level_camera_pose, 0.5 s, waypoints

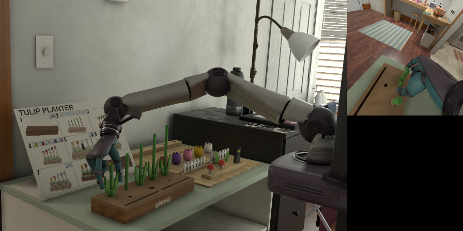R -162 402 1137, 30 93 -19, -57 2 -82, 41, tips 14 9 124, 15 84 125, 7 45 63, -10 43 56, -22 41 51. Base. Camera 495, 1 17 98, 100 -5 0
R460601534530593481443502418041t500500500i500500500m500500500r500500500l500500500 B500500500

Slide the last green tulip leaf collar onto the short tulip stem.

R459598544531594483448502414023t501512500i500488500m500498511r500498510l501498509
